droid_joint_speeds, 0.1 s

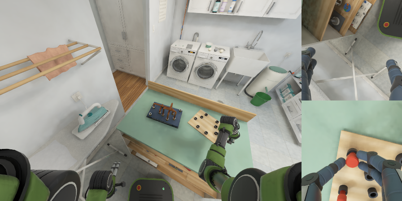R joints 35 16 87 -40 -95 -103, 442 -559 908, 0 0 -100, 46 89 0, 21, tips 0 -20 145, 12 17 147, -12 19 147. L joints 1 -53 141 0 -102 2, 181 224 913, 44 3 -90, -90 -5 -44, 126, tips 0 75 145, 12 -74 147, -12 -74 147. Torso joints 706. Base. Camera 111 2 1711, 68 2 -73, 4 -100 0

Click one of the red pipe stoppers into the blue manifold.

[0.00, 0.00, 0.00, 0.00, 0.00, 0.00, 0.90, 0.000, -0.012, 0.005, 0.000, 0.011, -0.004, 0.000, -0.014, 0.000, 0.00, 0.00, 0.00, 0.00, 0.00, 0.00, 0.00, 0.000, 0.000, 0.000, 0.000, 0.000, 0.000, 0.000, 0.000, 0.000, 0.000, 0.000, 0.000, 0.00]
